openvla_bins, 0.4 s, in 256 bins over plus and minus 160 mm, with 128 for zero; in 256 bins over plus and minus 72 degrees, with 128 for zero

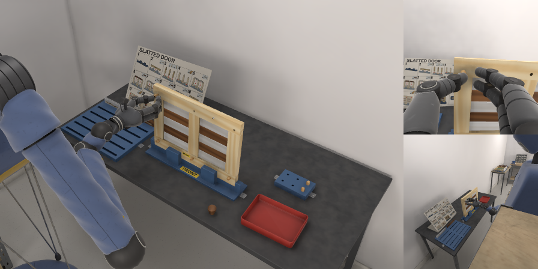R -189 -132 1784, 64 -47 61, 77 41 -49, 13, tips 0 -18 176, 15 18 178, -15 17 178. Base. Camera 1331, 0 -77 -64

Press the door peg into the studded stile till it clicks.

136 121 136 128 128 128 25 128 127 128 128 128 128 128 128 128 128 128 128
